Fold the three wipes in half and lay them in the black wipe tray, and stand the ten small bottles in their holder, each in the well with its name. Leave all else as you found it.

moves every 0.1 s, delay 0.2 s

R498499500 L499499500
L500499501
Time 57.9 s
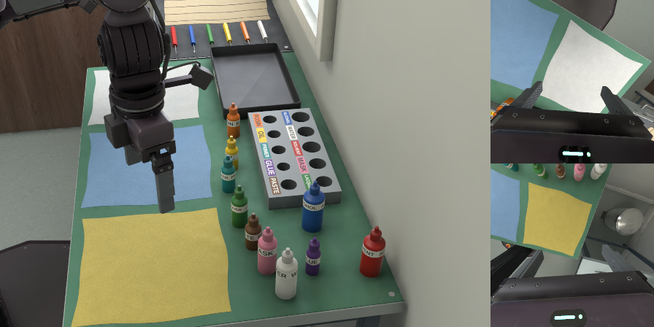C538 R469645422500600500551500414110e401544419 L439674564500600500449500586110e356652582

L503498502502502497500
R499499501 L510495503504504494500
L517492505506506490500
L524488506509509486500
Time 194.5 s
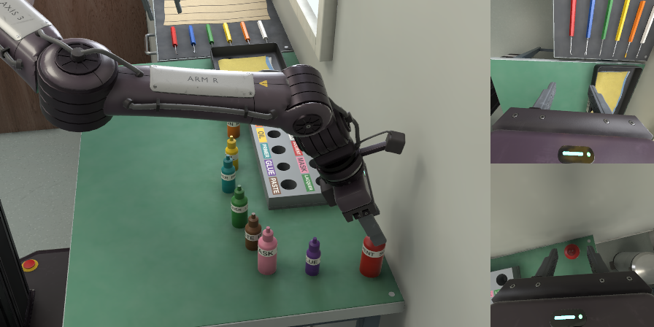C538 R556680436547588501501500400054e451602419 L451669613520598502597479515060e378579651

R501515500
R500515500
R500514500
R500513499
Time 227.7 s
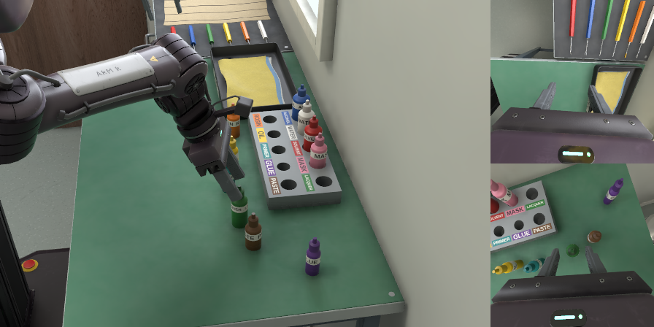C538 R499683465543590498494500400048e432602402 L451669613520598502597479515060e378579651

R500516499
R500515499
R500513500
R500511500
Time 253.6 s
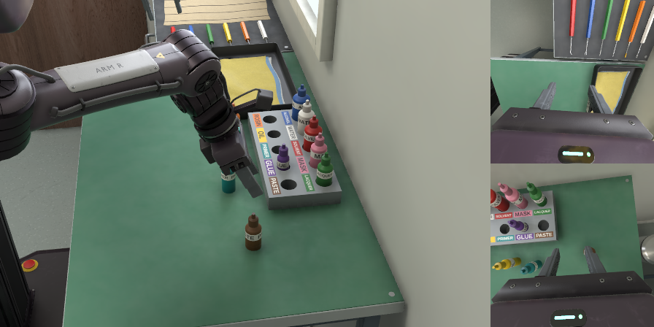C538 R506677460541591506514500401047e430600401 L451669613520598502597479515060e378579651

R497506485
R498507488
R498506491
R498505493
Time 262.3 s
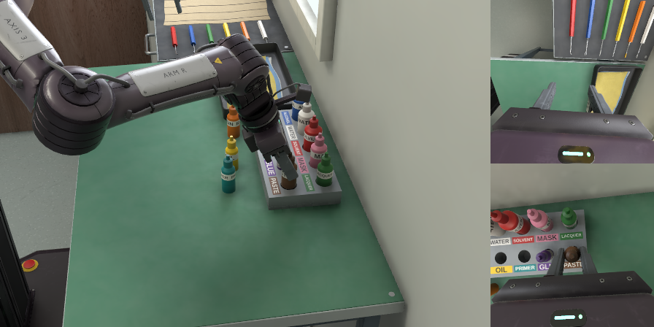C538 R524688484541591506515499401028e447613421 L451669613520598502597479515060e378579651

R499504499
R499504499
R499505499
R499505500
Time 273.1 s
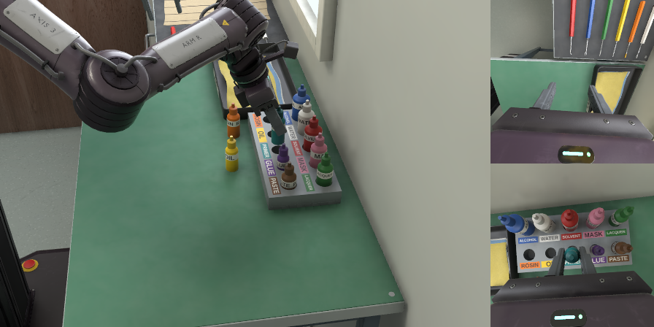C538 R520684511541591506515499401026e455618440 L451669613521598502597479515060e378579651

R499504499
hold
hold
hold
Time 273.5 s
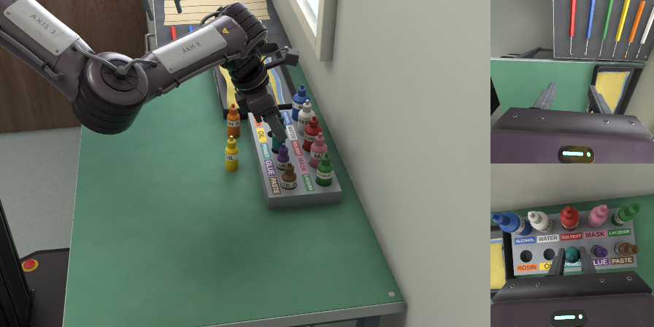C538 R520686511542591506515500401026e455618440 L451669613520598502597479515060e378579651

hold
hold
R500499498
hold
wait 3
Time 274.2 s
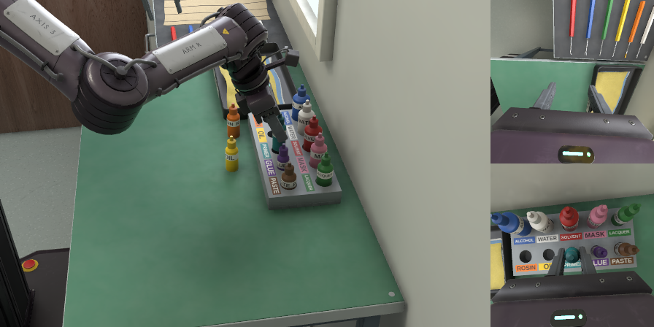C538 R520686511542591506515500401026e455618440 L451669613520598502597479515060e378579651

R499500500
R499501500
R499502500
R499503499
R498503499
R499504499e502498501
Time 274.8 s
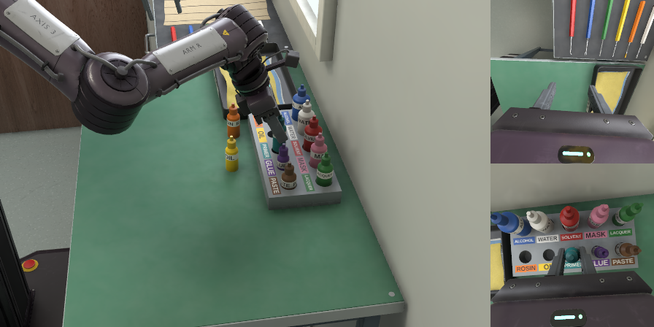C538 R520687511542591506515499401026e455618440 L451669613520598502597479515060e378579651

R499504499
R500504499
R499505499
R498505499
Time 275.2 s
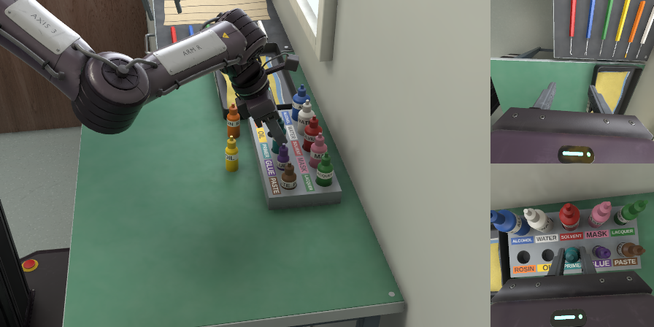C538 R520689511542591506515500401026e455618440 L451669613520598502597479515060e378579651

R499505499
R499504499
R499504499
R499504499
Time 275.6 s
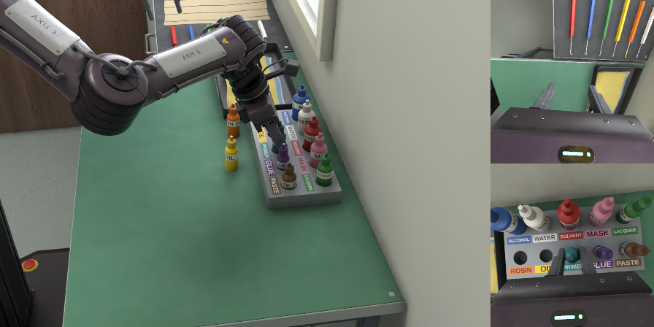C538 R520692511542591506515499401026e454619440 L451669613520598502597479515060e378579651

R499504499
R499503499
hold
hold
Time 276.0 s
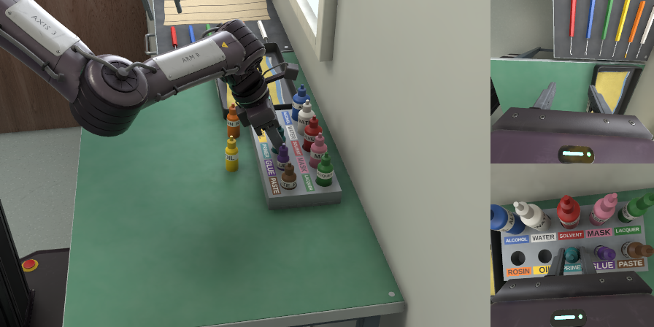C538 R520694511542591506515500401026e454619440 L451669613521598502597479515060e378579651

hold
R500499499
hold
hold
hold
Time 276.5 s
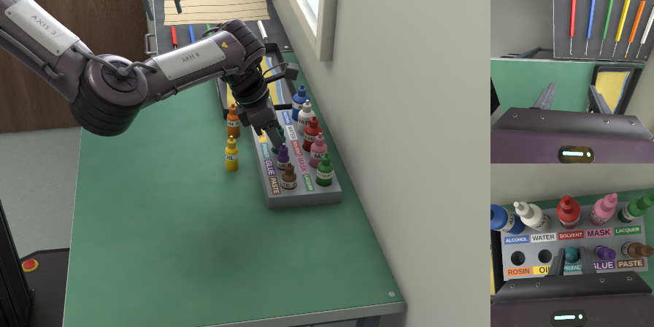C538 R520694511541591506515500401026e454619440 L451670613520598502597479515060e378579651

R499500499500500499510
hold
hold
hold
hold
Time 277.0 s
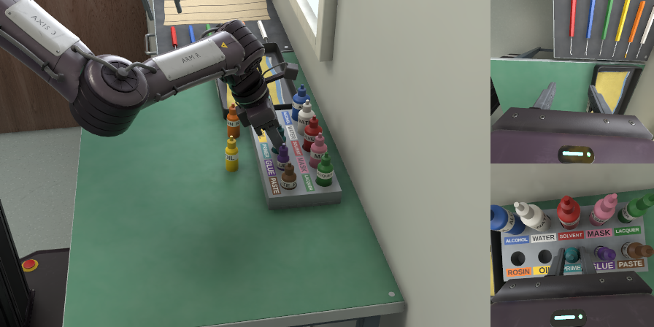C538 R520694511542590506515499401026e454619440 L451669613521598502597479515060e378579651

R499499499
hold
hold
R498497499
R496494499
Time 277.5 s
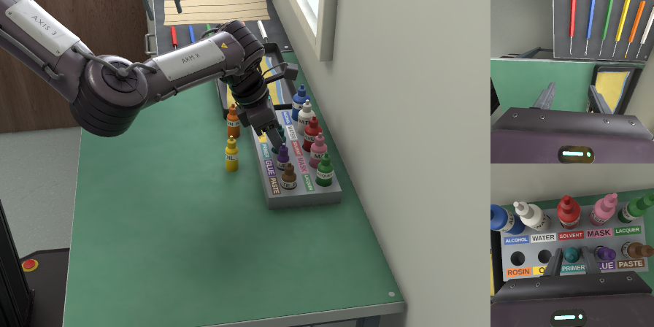C538 R520694511542591506515499401036e454619440 L451669613520598502597479515060e378579651

R495490498
R495488498
R495486498
R494484499
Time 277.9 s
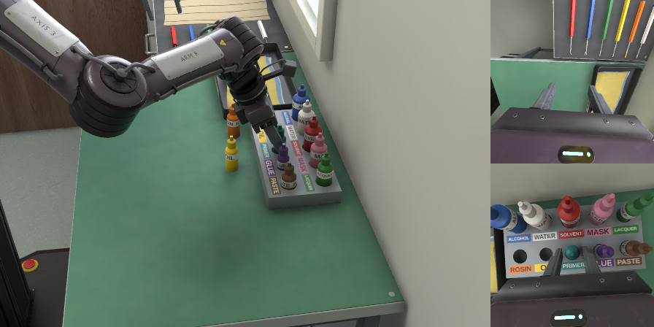C538 R519691511542590506514499401036e454619439 L451669613520598502597479515060e378579651

R493483499
R494484499
R496490498
hold
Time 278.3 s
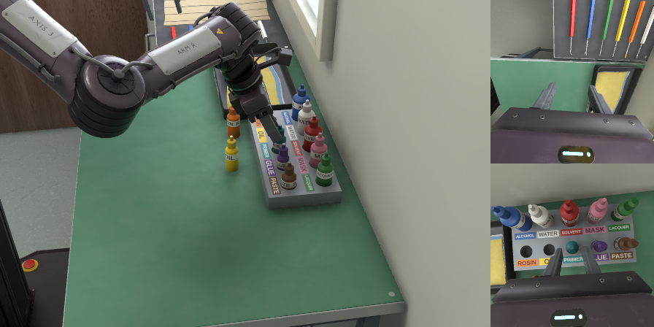C538 R517685511542590506515499401036e454618438 L451669613520598502597479515060e378579651

hold
hold
R491495497500500500508
R482492495
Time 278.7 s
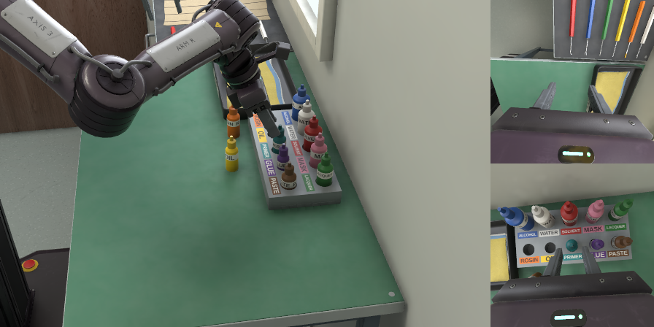C538 R516682511542590506514499401036e454618438 L451669613520598502597479515060e378579651

R477492493
R475494492
R476497493e495499490
R478500494
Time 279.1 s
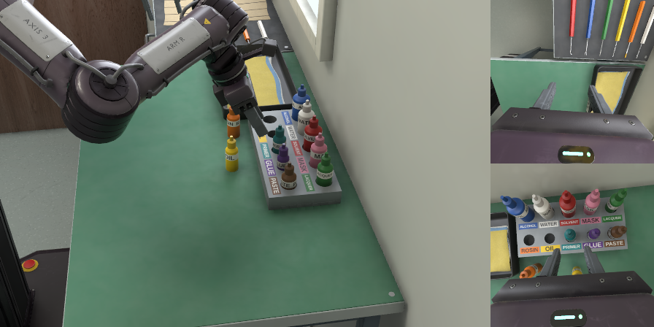C538 R508680509542590506515499401044e452619435 L451669613521598502597479515060e378579651

R481502495
R482503495
R485502496
R488503496
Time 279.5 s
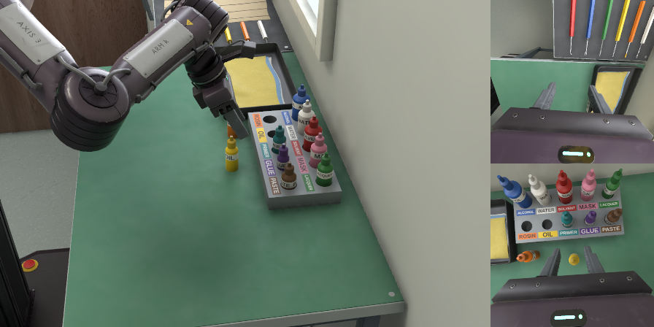C538 R499680506542590506514499401044e449619431 L451669613520598502597479515060e378579651

R491503497
R493502498
hold
hold
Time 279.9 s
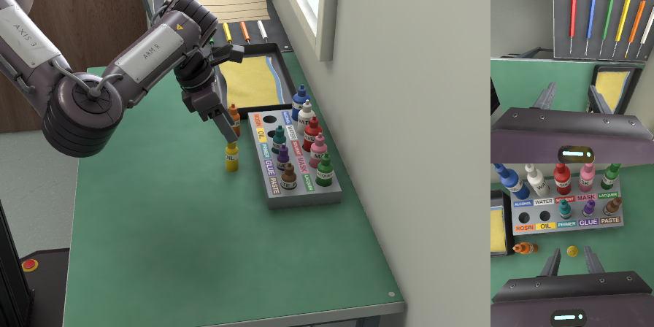C538 R495681505542590506515499401044e447620428 L451669613520598502597479515060e378579651

hold
R500503499
R500508499
R500512499
R500512500501500500500
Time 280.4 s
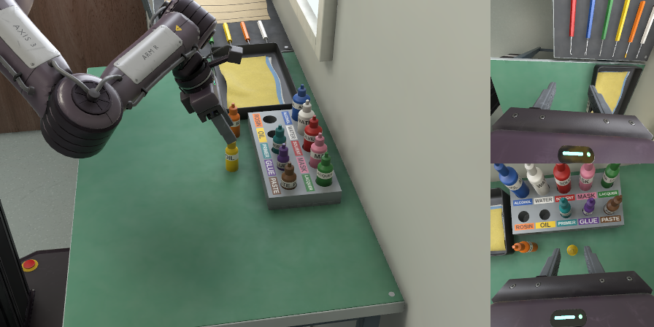C538 R495683505542591505515499401044e446620428 L451669613520598502597479515060e378579651

R501513499
R501514499
R500513499
R500512499
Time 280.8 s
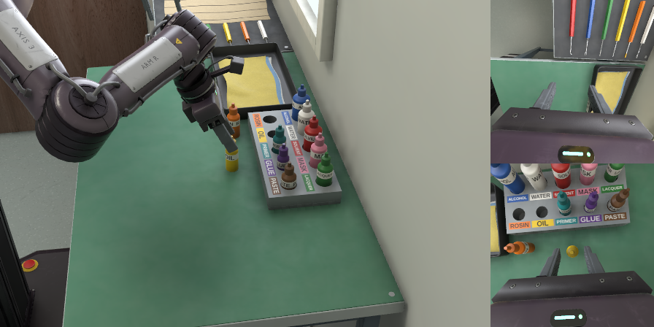C538 R495688505542591506514500401044e445621427 L451669613520598502597479515060e378579651

R500510499
R500507500
R500506500
R499504500
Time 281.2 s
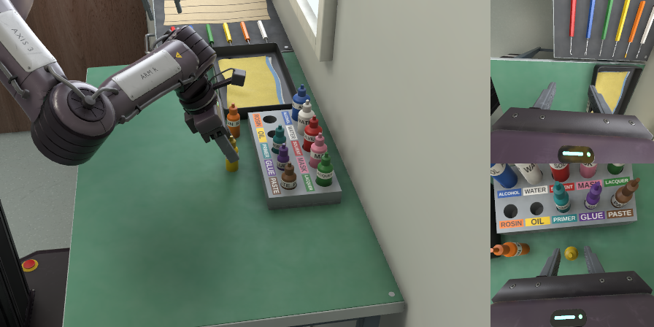C538 R496693505542591506514500401044e444622427 L451669613520598502597479515060e378579651

R499502499
R499500499
hold
hold
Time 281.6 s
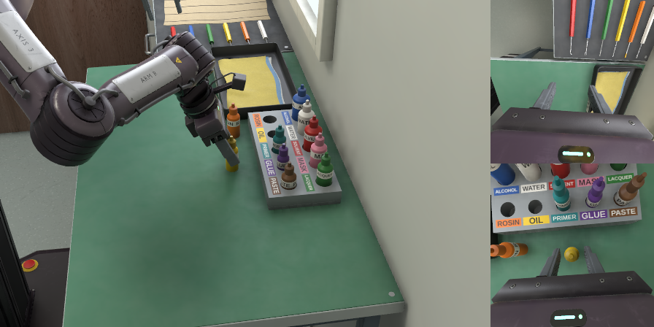C538 R496696505542591506514500401044e444622427 L451669613520598502597479515060e378579651

R499499499500500500496
hold
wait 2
R500499500500500500496
hold
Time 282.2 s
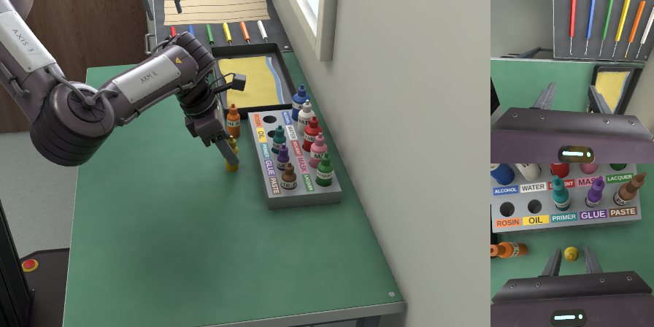C538 R496696505542591506514500401040e444622427 L451669613520598502597479515060e378579651

R499500499500500500496
hold
R499499499500500500496
R499499499
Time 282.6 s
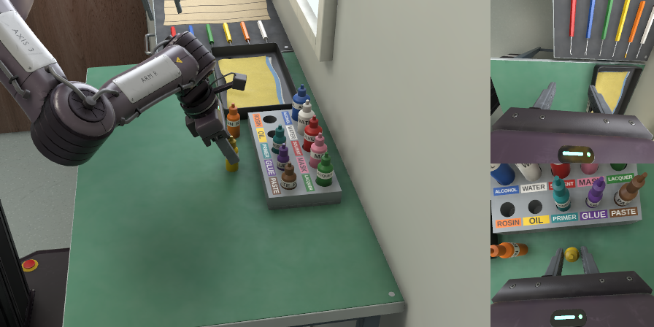C538 R496696505542591506514500401032e444622427 L451669613520598502597479515060e378579651

R499499499500500500496
hold
R500500499500500500496
hold
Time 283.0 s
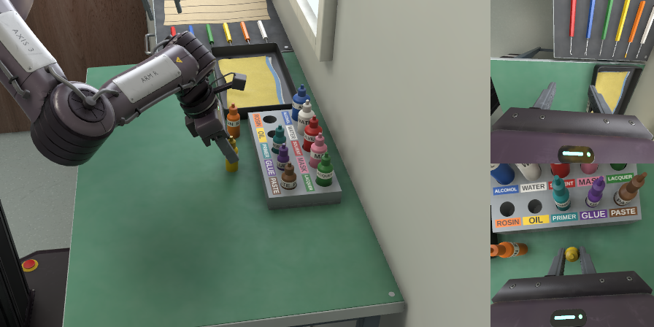C538 R496696505541591506515499401025e444622427 L451669613521598502597479515060e378579651

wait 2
R500495499
R500490499
R499487499
R498485499e505496501
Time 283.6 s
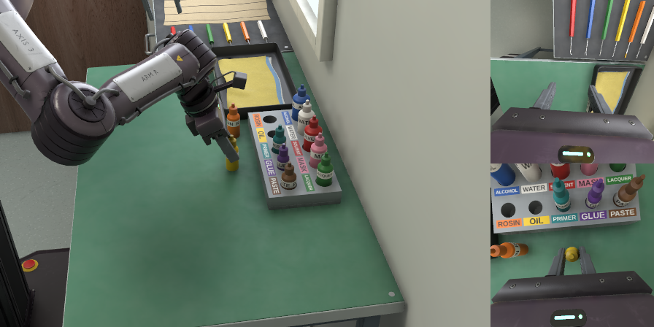C538 R496694505542591506515500401025e444622427 L451669613520598502597479515060e378579651

R499482499
R500481500
R503482504
R507482509
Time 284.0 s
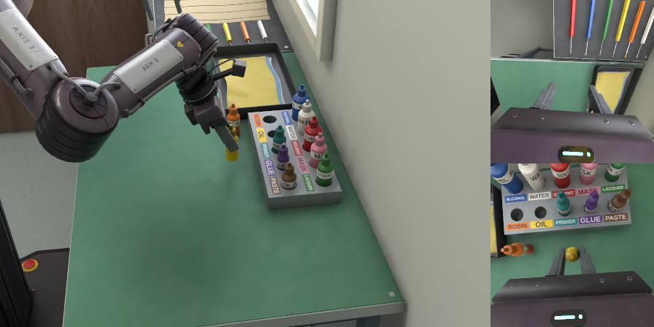C538 R496686505542591506515500401025e446621428 L451669613520598502597479515060e378579651

R511485515
R514490518
R515493521
R515495522
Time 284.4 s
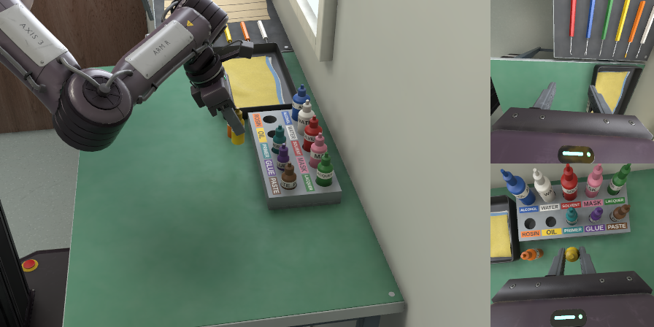C538 R501680512541591506515500401025e451621436 L451669613520598502597479515060e378579651

R515497520
R516498517
R517500512
R517501508
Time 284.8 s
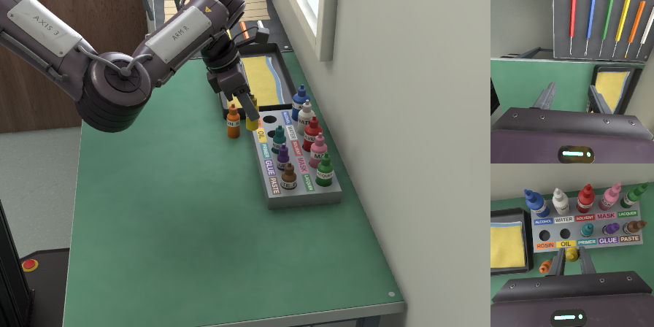C538 R508679521541591505514499401025e456620446 L451669613520598502597479515060e378579651

R516503506
R513505504
R510507502
R507508500
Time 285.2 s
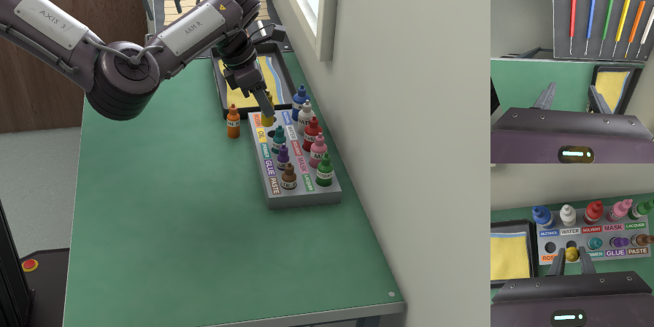C538 R515681524541591505514499401025e457619450 L451669613520598502597479515060e378579651

R503508499
R501507499
R500505499
R499503499
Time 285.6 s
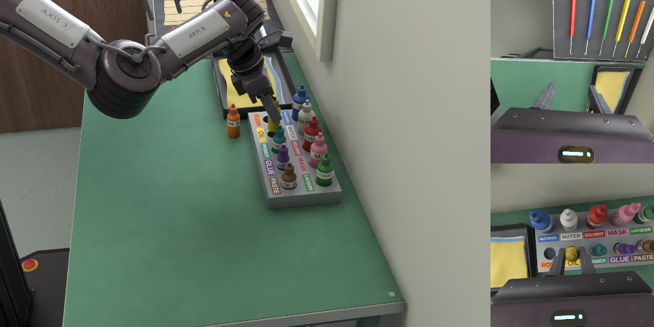C538 R517685525541591506515499401025e457619451 L451669613520598502597479515060e378579651

R499502499
hold
R499499499
hold
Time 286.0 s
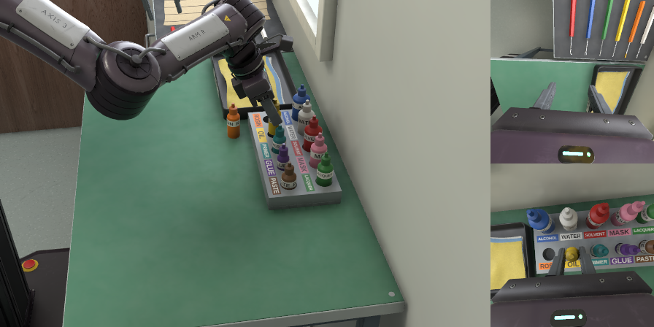C538 R518686525541591506515499401025e457620451 L451669613520598502597479515060e378579651

R499499499
R499500499
R499502500
R499502500
R499502499
R499503499
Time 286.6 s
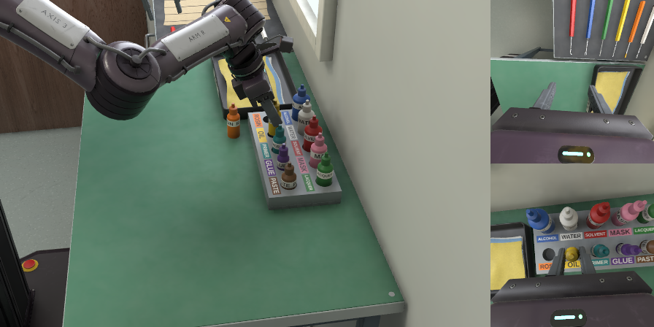C538 R518687525541591506514499401025e457620451 L451669613520598502597479515060e378579651

R499504499
R499504499
R499504499e502498502
R499505499
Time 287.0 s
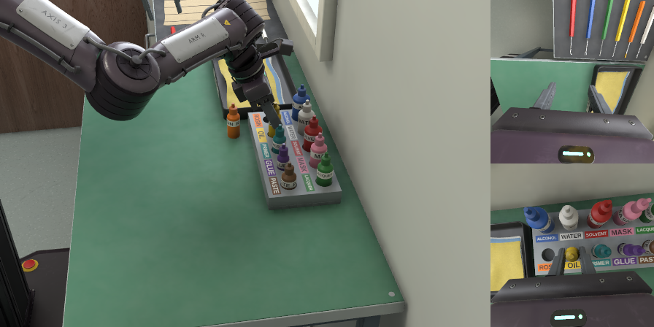C538 R518689525542591506515499401025e457620451 L451669613520598502597479515060e378579651

R499504498
R499504499
R499504499
R499505499
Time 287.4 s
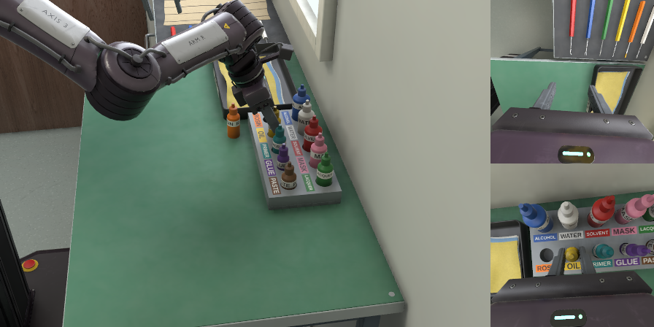C538 R518691525542591506515499401025e457620451 L451669613520598502597479515060e378579651

R499505499
R499504499
R499503499
R499502499
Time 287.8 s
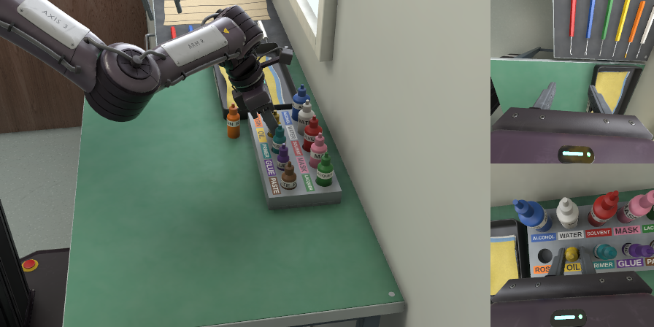C538 R518694525542591506515499401025e457621451 L451669613520598502597479515060e378579651

hold
hold
R500500499
hold
hold
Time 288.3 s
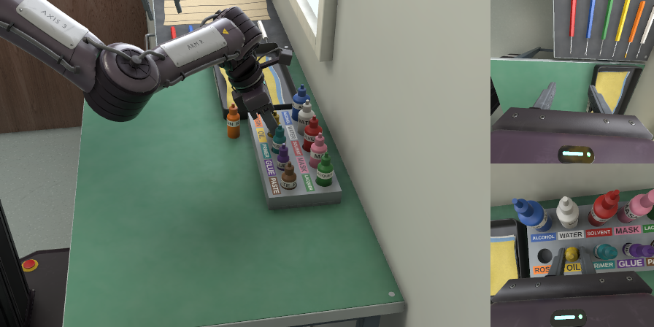C538 R518694525542591506515499401025e457621451 L451669613521598502597479515060e378579651

hold
R499499499
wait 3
R499499499500500500510
hold
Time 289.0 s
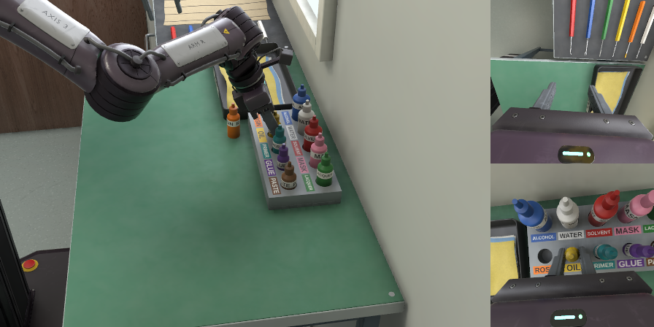C538 R518693525541591505515499401025e457621451 L451669613520598502597479515060e378579651

hold
hold
hold
hold
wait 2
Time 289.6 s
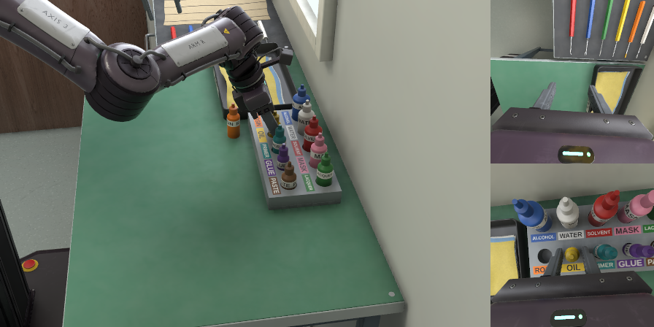C538 R518693525541591505515499401035e457621451 L451669613520598502597479515060e378579651

R498497499
R496495498
R495491498
R495488498
R495486498
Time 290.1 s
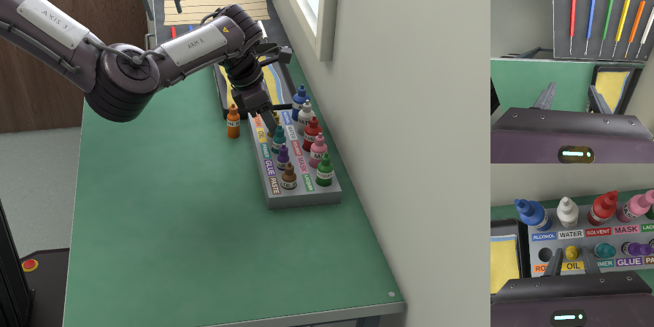C538 R517692525541591505515499401035e457621451 L451669613520598502597479515060e378579651

R494485499
R494483499
R494484499
R496490498
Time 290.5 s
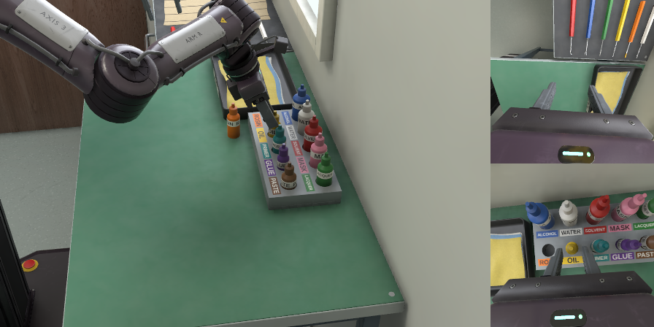C538 R515686525541591506515499401035e457620450 L451669613520598502597479515060e378579651

hold
R499499499
hold
R498498500500500500511
R492493502500499500500
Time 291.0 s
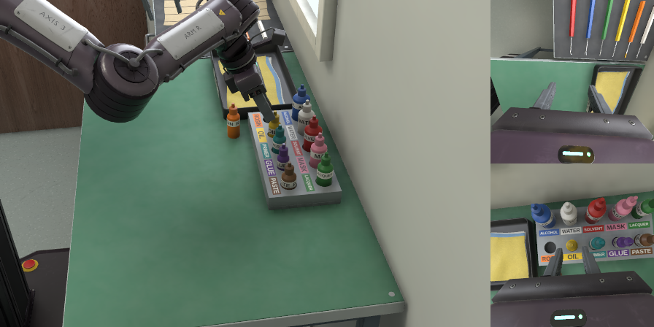C538 R514683524541591505515499401035e457620450 L451669613520598502597479515060e378579651

R485489505500497500500
R480489508500495500500
R478491509500495500500
R478495510500496500500
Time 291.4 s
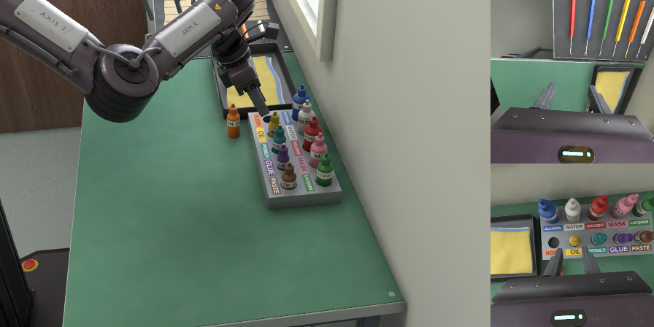C538 R508679527541591507519499402046e456621450 L451669613520598502597479515060e378579651

R479499510501496500500
R482502509501496500500
R485504507500497500500e500501502
R487504506500498500500
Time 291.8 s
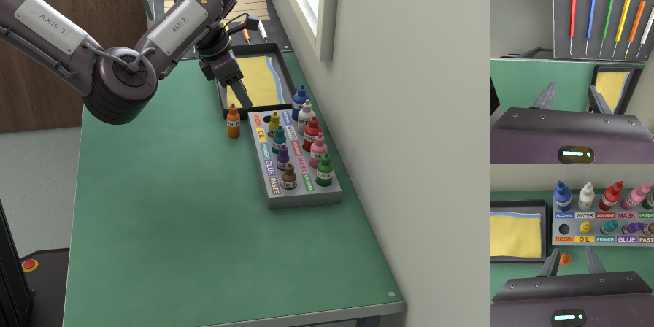C538 R500679531541591510525500403046e455623451 L451669613520598502597479515060e378579651

R489503505500498499500
R492503503
R494502502500499500500
hold
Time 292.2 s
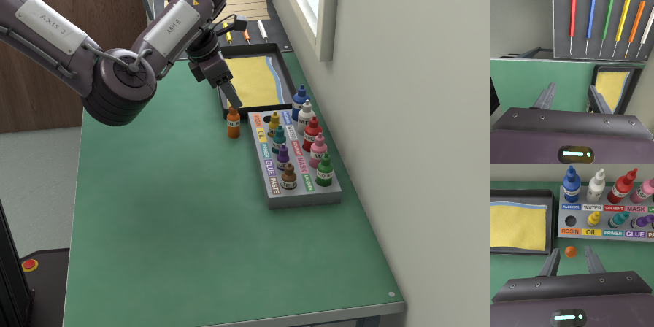C538 R496680534541590511528499404046e455623452 L451669613520598502597479515060e378579651

hold
R499500499
hold
R499500499
R500504499
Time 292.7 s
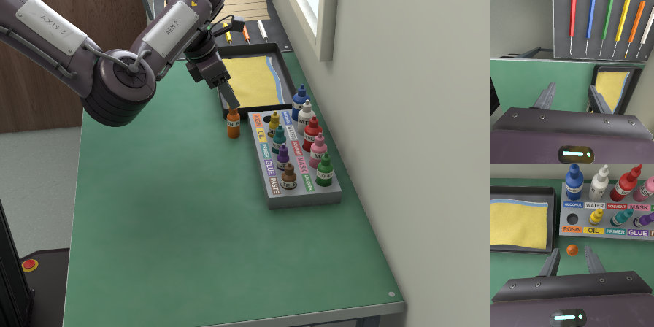C538 R495681534541591511528500404046e455624452 L451669613520598502597479515060e378579651

R500508499
R500511499
R500513499
R501514499
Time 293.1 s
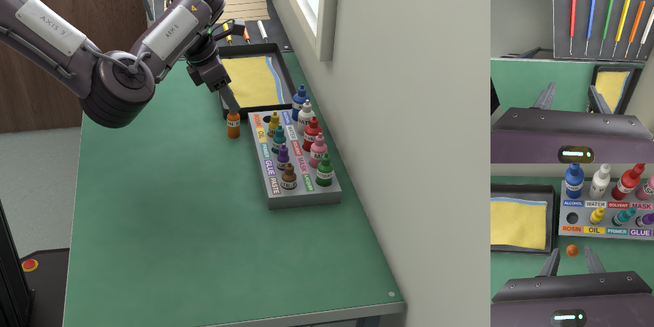C538 R495684535541591511528499404046e454624452 L451669613520598502597479515060e378579651

R501514499
R501513499
R500512499
R500510499
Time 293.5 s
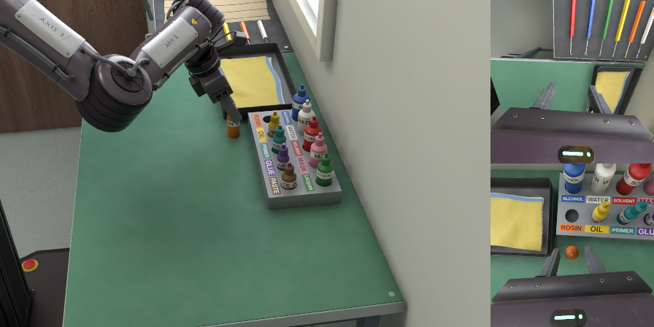C538 R496690535541591511528499404046e453625451 L451669613520598502597479515060e378579651

R500508499
R500506499
R499504499
R499502499
